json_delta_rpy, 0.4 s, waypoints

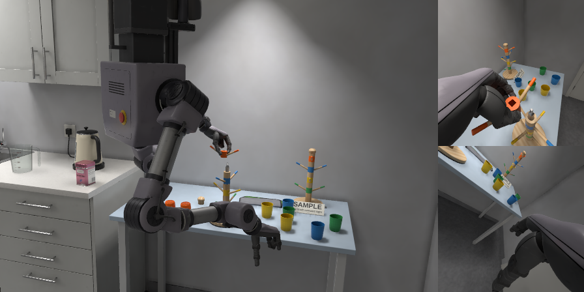R 303 -328 914, 17 -17 -97, 97 22 13, 96, tips 15 -12 123, 26 105 124, 5 106 125, -11 40 66, -27 37 59. L 530 220 1132, -2 -46 -89, -100 5 0, 26, tips 16 -25 124, 22 -66 125, 5 -65 125, -12 -43 56, -28 -40 51. Base. Camera -582 -1200 1568, 59 78 -22, 80 -60 3

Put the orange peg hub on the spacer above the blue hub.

{"right": {"position": {"x": -0.2, "y": -0.1, "z": 0.0}, "rotation": {"roll": 0.0, "pitch": -0.1, "yaw": 0.1}, "thumb": {"thumb_x": 0.0, "thumb_y": 0.3, "thumb_z": 0.1}, "index": {"index_x": 0.0, "index_y": -0.1, "index_z": 0.0}, "ring": {"ring_x": 0.1, "ring_y": -0.5, "ring_z": 0.4}, "little": {"little_x": 0.1, "little_y": 0.0, "little_z": -0.1}}, "left": {"position": {"x": -9.0, "y": -18.3, "z": 13.3}, "rotation": {"roll": 0.2, "pitch": -0.2, "yaw": -5.6}, "grip": 0.11, "thumb": {"thumb_x": 0.7, "thumb_y": -12.7, "thumb_z": -2.9}, "index": {"index_x": 0.0, "index_y": 4.8, "index_z": -1.1}, "middle": {"middle_x": 0.0, "middle_y": 8.7, "middle_z": -3.6}, "ring": {"ring_x": 0.1, "ring_y": 0.0, "ring_z": -0.1}, "little": {"little_x": 0.2, "little_y": -0.1, "little_z": 0.0}}}
